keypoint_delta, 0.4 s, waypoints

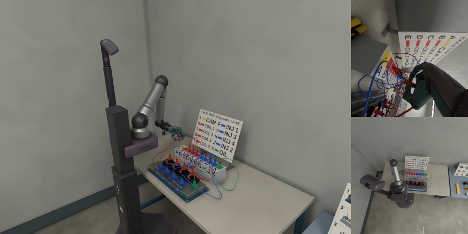R 5 716 1533, 27 45 -86, 96 -4 28, 2, tips 20 34 106, 20 57 108, 7 45 63, -10 43 56, -22 42 51. Base. Camera 903, -1 32 95, 100 4 0

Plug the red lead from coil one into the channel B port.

R533522500504497499496498497t501508497i500491496m500500500r500500500l501499501 B500500500
